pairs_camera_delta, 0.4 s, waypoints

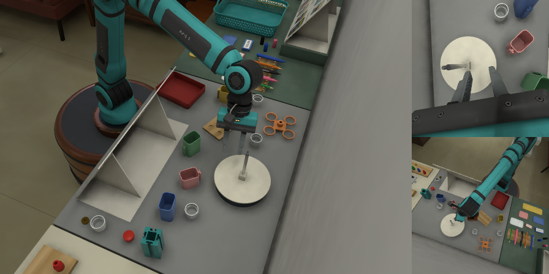R 80 36 990, -10 87 48, -98 -16 10, 34. Base. Camera 932, 3 -63 -78

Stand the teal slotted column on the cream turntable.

position x=-94 y=+59 z=-71 rotation rx=+10.0 ry=-1.5 rz=-4.3 grip=+27 | base forward=+0 left=+0 turn_left=+0.0
